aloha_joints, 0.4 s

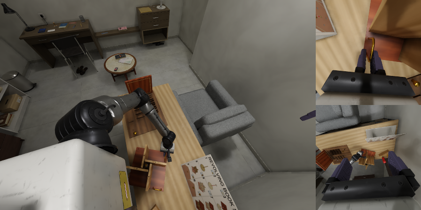R joints 109 3 -96 52 -72 98 -131, 627 5 741, 0 0 -100, 0 -100 0, 94. L joints 31 42 -89 93 66 -45 -69, 283 166 131, -20 -37 -91, -88 47 0, 15. Torso joints 680. Base. Head 71 58. Camera 182 65 1015, 17 50 -85, 95 -33 0
[0.543, 0.739, -1.558, 1.626, 1.154, -0.786, -1.207, 0.16, 1.908, 0.044, -1.676, 0.901, -1.251, 1.710, -2.280, 1.00, 0.680, 0.000, 0.000, 0.000, 1.239, 1.009]

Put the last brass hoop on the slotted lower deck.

[0.543, 0.739, -1.558, 1.626, 1.154, -0.786, -1.206, 0.09, 1.908, 0.044, -1.676, 0.901, -1.251, 1.710, -2.280, 1.00, 0.680, 0.000, 0.000, 0.000, 1.239, 1.009]
